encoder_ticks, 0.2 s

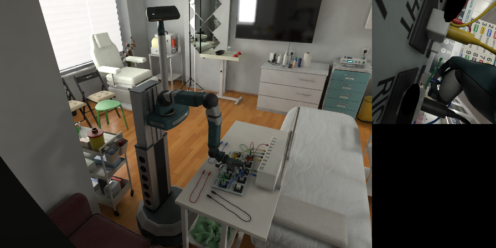R joints 4 74 106 -75 -69, 650 -62 898, 68 -60 -42, 70 70 13, 0, tips 15 37 105, 19 58 107, 7 45 62. Torso joints 798. Base. Camera 936 -1193 1915, -45 74 -49, 86 50 -3
2088,2891,3253,1193,1268,0,15,37,105,19,58,107,7,45,62,798,0,0,2048

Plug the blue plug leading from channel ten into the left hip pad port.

2089,2886,3259,1189,1265,0,18,42,103,20,52,105,7,45,63,798,0,0,2048
